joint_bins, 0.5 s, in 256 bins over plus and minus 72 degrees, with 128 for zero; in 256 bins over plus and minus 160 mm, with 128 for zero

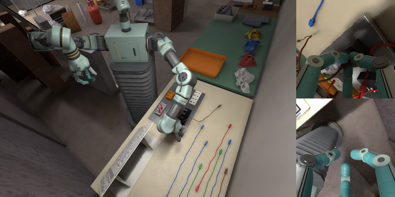R joints 123 29 -89 96 -106 130 -66, 436 -125 467, 0 0 -100, -1 -100 0, 23, tips 0 -20 147, 17 10 146, -17 9 146. L joints 88 32 -127 69 -119 110 -41, 475 389 66, -42 43 -80, 62 -51 -60, 9, tips 0 15 146, 9 3 140, -13 -2 143. Torso joints 437. Base. Camera 887 306 947, -58 -16 -80, -13 99 -10

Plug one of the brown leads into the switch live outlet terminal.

128 128 128 128 128 128 128 41 128 128 128 128 128 128 128 128 128 127 128 128 127 128 128 128 0 128 128 128 128 128 128 128 128 128 128 128 128 128
